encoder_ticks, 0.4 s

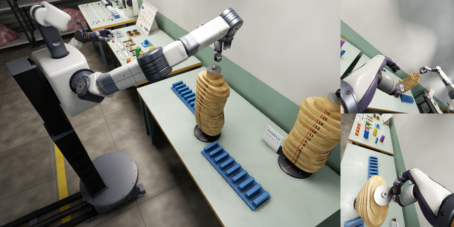R joints -44 130 43 50 145 -79 -53, 608 -460 517, -1 0 -100, 72 69 -1, 26, tips 14 26 125, 24 66 125, 6 67 125, -10 43 56, -22 42 51. L joints -14 48 36 130 123 -50 42, 396 252 476, 0 -100 1, -100 0 -8, 44, tips 15 -17 125, 23 -76 126, 6 -77 125, -10 -40 66, -21 -39 59. Torso joints 686. Base. Camera -110 -998 998, 44 58 -69, 76 -65 -6
1549,3524,2543,2622,3701,1150,1450,26,14,26,125,24,66,125,6,67,125,-10,43,56,-22,42,51,1883,2596,2460,3524,3447,1481,2532,44,15,-17,125,23,-76,126,6,-77,125,-10,-40,66,-21,-39,59,686,0,0,2048

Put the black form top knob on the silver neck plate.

1593,3483,2530,2699,3676,1172,1474,11,16,48,118,22,54,122,5,56,121,-10,43,56,-21,42,51,1884,2596,2458,3523,3447,1481,2531,45,14,-17,125,23,-76,126,6,-77,125,-10,-40,66,-21,-39,59,686,0,0,2048
